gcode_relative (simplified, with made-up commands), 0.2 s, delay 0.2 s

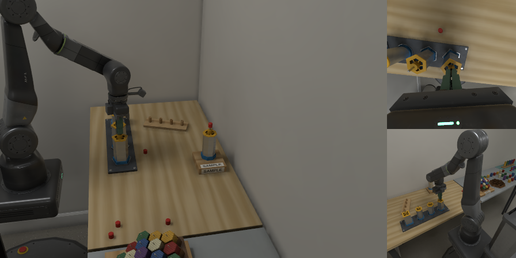R 402 59 950, -2 0 -100, 23 -97 0, 3. Base. Camera 391 -1177 1672, 20 84 -50, 98 -21 4

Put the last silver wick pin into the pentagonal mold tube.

G91 G1 X0.2 Y0.7 Z3.8 A0.0 B0.0 C0.0 S15.8
